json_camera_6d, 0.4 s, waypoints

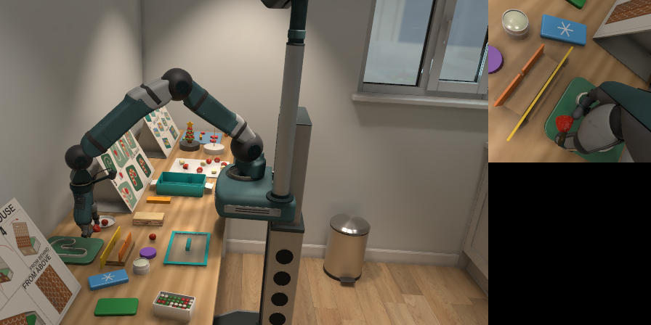R -467 194 1324, 6 54 84, -18 84 -52, 4, tips 16 41 124, 16 76 108, 6 44 74. Base. Camera 1621, 6 -93 -36
{"arm": {"position": [-0.467, 0.194, 1.324], "rotation": [0.983, 0.116, -0.145, -0.176, 0.836, -0.521], "gripper": 0.004, "thumb": [0.016, 0.041, 0.124], "index": [0.016, 0.076, 0.108], "middle": [0.006, 0.044, 0.074]}, "base": [0.000, 0.000, 0.000]}

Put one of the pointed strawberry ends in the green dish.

{"arm": {"position": [-0.499, 0.224, 1.276], "rotation": [0.994, 0.088, -0.067, -0.110, 0.843, -0.527], "gripper": 0.000, "thumb": [0.017, 0.048, 0.122], "index": [0.016, 0.074, 0.108], "middle": [0.006, 0.044, 0.073]}, "base": [0.000, 0.000, 0.000]}
